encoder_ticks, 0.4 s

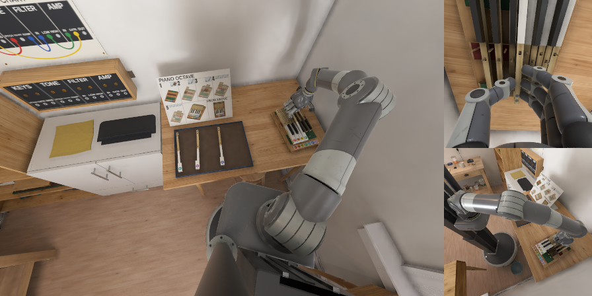R joints 24 69 27 64 -41 59 -135, 760 -92 79, 5 9 -99, -52 85 5, 7, tips 0 -16 175, 30 15 178, 0 14 178, -30 14 178. Torso joints 911. Base. Camera 0 172 919, 42 11 -90, 25 -97 0
2318,2835,2352,2775,1582,2718,516,7,0,-16,175,30,15,178,0,14,178,-30,14,178,911,0,0,2048

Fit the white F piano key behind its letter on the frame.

2317,2836,2352,2774,1582,2719,515,12,0,-18,175,30,18,178,0,18,178,-30,17,178,911,0,0,2048
